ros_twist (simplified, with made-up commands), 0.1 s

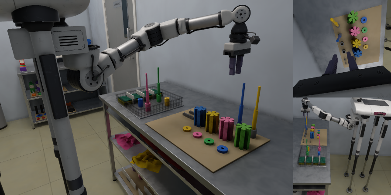R 807 -219 275, 1 0 -100, -100 0 -1, 30. Base. Camera 66 -739 471, 47 81 -33, 85 -52 -5

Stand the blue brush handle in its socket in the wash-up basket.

twist: {linear: {x: 0.014, y: -0.102, z: -0.033}, angular: {x: 0.00, y: 0.00, z: 0.00}}
gripper: {position: 0.030}
cmd_vel: {linear: {x: 0.000, y: 0.000}, angular: {z: 0.00}}
